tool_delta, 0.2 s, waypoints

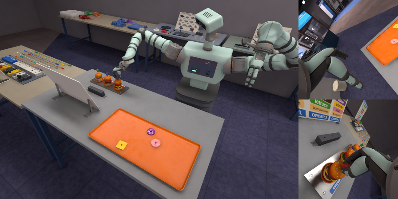R -227 668 1148, 0 100 4, -94 -2 35, 9, tips 13 27 104, 18 49 106, 4 48 104. L 439 341 614, 0 100 0, 45 0 89, 81, tips 13 10 103, 18 -89 104, 3 -90 105. Base. Camera 782, 2 61 80, 100 -4 0

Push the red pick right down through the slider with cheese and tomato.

R500500500500500500491t501505499i500496499m499498499 L500500500 B500500500
